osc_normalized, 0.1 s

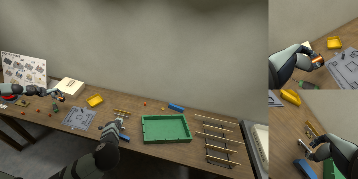R 568 -337 82, 1 0 -100, 100 2 1, 26, tips 13 20 104, 20 58 105, 5 59 105, -8 34 56. L 637 133 151, 1 -47 -88, -100 0 -1, 18, tips 13 -23 104, 19 -54 105, 5 -55 105, -9 -36 47. Base. Camera 122 -534 972, 67 15 -72, 26 -96 5

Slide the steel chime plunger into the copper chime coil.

[0.038, -0.003, -0.044, 0.000, 0.000, 0.000, 0.36, -0.001, 0.007, 0.000, 0.000, -0.007, 0.000, 0.000, 0.000, 0.000, 0.000, 0.000, 0.000, -0.002, 0.000, 0.001, 0.000, 0.000, 0.000, 0.92, 0.000, 0.000, 0.000, 0.000, 0.000, 0.000, 0.000, 0.000, 0.000, 0.000, 0.000, 0.000, 0.000, 0.000, 0.000]
